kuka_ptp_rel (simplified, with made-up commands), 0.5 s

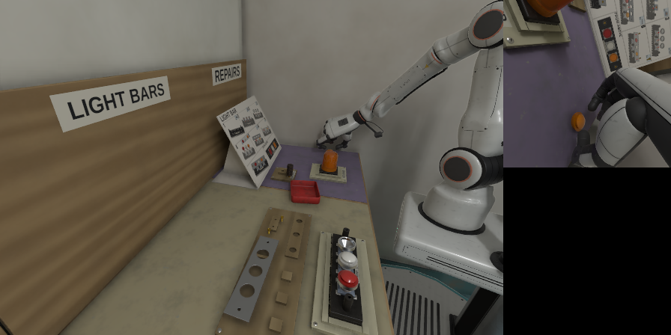R joints 40 5 129 66 34 -157, 530 -262 25, 28 -41 -87, 82 58 -1, 25, tips 23 34 155, 23 99 157, 9 62 105, -14 57 94, -30 55 85. Torso joints 380. Base. Camera 238 851 471, 50 -74 -45, -83 -56 0

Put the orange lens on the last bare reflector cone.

PTP_REL {A1 0.02, A2 2.79, A3 0.45, A4 5.88, A5 -0.74, A6 -6.33}
GRIP(25.3)
